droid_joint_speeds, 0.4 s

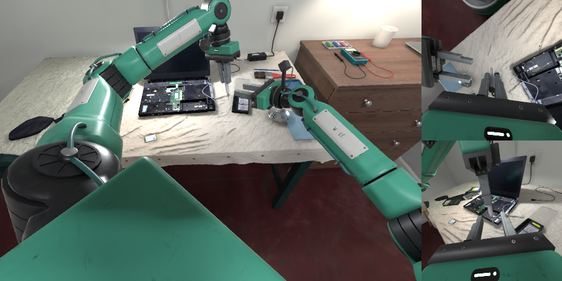R joints 69 -8 -75 62 -67 32 -52, 610 357 181, -1 97 -26, 100 1 0, 40. L joints 64 59 -45 89 90 -105 29, 604 426 195, 0 -25 -97, -6 97 -25, 12. Torso joints 531. Camera 113 55 578, 48 44 -76, 67 -74 0

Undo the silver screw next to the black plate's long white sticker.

[-0.01, -0.02, 0.00, -0.03, 0.00, 0.00, -0.02, 0.63, 0.06, -0.05, -0.07, 0.05, 0.04, 0.02, 0.02, 1.00, 0.002]
